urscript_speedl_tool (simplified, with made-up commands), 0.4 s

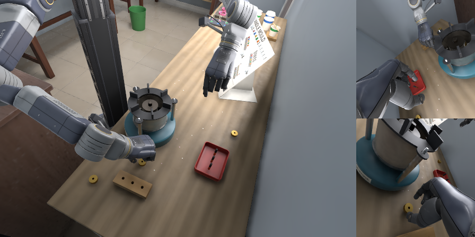R -67 598 315, 0 100 0, 81 0 59, 21, tips 15 22 125, 15 72 125, 6 44 74, -10 40 66, -22 39 59. L 146 432 491, 1 100 0, 43 0 90, 21, tips 15 -21 125, 15 -72 126, 6 -43 74, -10 -40 66, -22 -39 60. Base. Camera 649, 8 77 63, 100 -10 0

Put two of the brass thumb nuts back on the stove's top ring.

right: speedl(in_tool([0.001, 0.001, 0.015, 0.00, 0.00, 0.00]), a=5)
right: rq_move(200)
right: set_thumb([0.000, 0.000, 0.000])
right: set_index([0.000, 0.000, 0.000])
right: set_middle([0.000, 0.000, 0.000])
right: set_ring([0.000, 0.000, 0.000])
right: set_little([0.000, 0.000, 0.000])
left: speedl(in_tool([-0.137, 0.031, 0.046, -0.01, 0.00, -0.73]), a=5)
left: rq_move(199)
left: set_thumb([0.000, 0.000, 0.000])
left: set_index([0.000, 0.000, 0.000])
left: set_middle([0.000, 0.000, 0.000])
left: set_ring([0.000, 0.000, 0.000])
left: set_little([0.000, 0.000, 0.000])
set_base([0.000, 0.000, 0.000])
